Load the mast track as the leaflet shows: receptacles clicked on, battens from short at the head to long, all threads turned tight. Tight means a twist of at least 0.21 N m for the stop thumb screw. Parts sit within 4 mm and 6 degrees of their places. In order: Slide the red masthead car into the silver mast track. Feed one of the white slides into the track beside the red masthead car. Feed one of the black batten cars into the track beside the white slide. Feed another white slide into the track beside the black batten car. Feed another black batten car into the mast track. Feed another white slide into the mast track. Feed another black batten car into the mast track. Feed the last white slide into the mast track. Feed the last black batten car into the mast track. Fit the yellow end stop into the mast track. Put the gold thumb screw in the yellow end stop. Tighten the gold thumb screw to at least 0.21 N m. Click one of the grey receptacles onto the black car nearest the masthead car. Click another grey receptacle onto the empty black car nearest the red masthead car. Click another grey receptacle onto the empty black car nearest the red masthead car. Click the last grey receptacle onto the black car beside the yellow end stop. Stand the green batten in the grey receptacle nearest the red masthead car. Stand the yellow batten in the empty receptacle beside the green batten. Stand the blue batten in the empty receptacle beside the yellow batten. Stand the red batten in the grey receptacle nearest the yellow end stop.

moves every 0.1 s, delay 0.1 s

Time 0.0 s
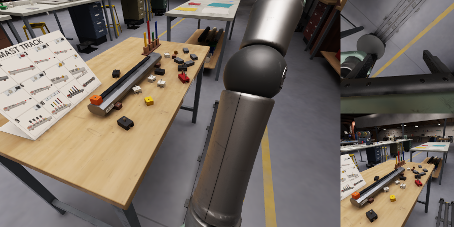C540 R579548385500600500587500549110e538534318 E470541

hold
B500500503
B500500513
B500500525
B500500537
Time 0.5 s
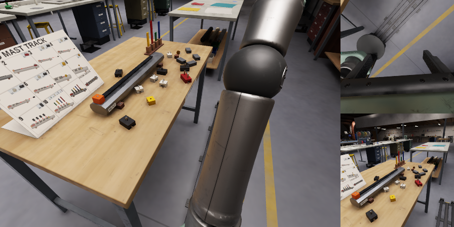C540 R579548385500600500587500549110e539534318 E470541

B500500548
B500500558
B500500565
B500500570
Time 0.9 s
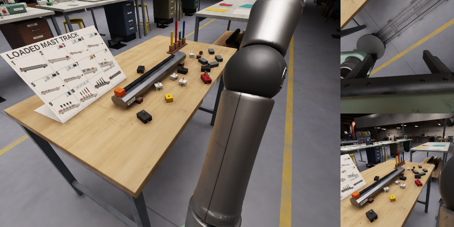C540 R579548385500600500587500549110e538534318 E470541

B500500574
B500500576
B500500575
B500500572
